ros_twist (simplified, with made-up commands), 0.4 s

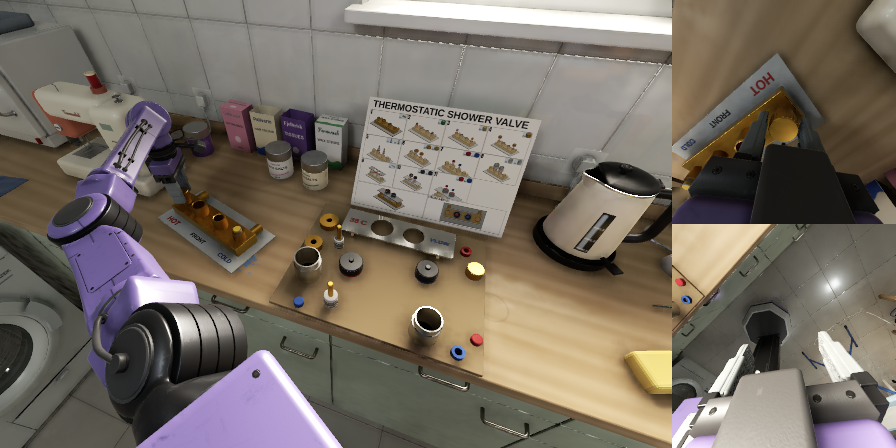R 354 -235 268, 0 0 -100, 0 -100 0, 94. L 226 820 69, 0 0 -100, 61 79 0, 44. Base. Head 47 46. Camera 105 60 604, 47 51 -72, 74 -68 0

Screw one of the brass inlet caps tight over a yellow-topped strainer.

right_twist: {linear: {x: 0.000, y: 0.000, z: 0.000}, angular: {x: 0.00, y: 0.00, z: 0.00}}
right_gripper: {position: 0.094}
left_twist: {linear: {x: 0.000, y: 0.000, z: 0.000}, angular: {x: 0.00, y: 0.00, z: -1.76}}
left_gripper: {position: 0.026}
cmd_vel: {linear: {x: 0.000, y: 0.000}, angular: {z: 0.000}}
head: {pan: 0.00, tilt: 0.00}
